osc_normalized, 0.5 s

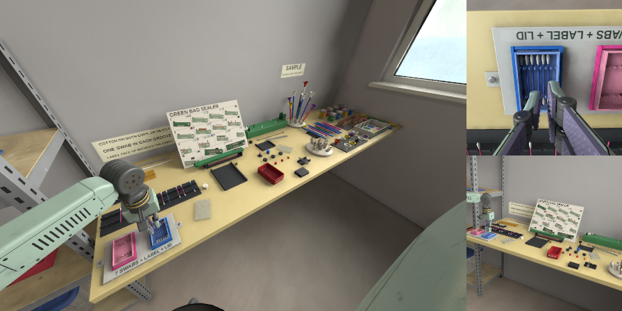R 616 45 52, 8 0 -100, 1 100 0, 8. Base. Camera 231 -44 558, 69 -41 -59, -51 -86 0

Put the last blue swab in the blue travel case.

[0.362, -0.460, 0.014, -0.010, -0.109, 0.006, 0.85, 0.000, 0.000, 0.000]
